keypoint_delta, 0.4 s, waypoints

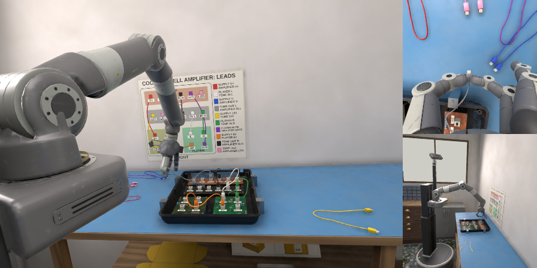R -205 385 1022, -25 97 -2, 9 4 100, 5, tips 0 -16 158, 30 97 175, 0 11 160, -30 104 172. Base. Camera 437, -2 19 98, 100 8 0

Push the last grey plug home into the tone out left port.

R500493500500499504499499495t500506497i500499501m500491495r500495503 B500500500
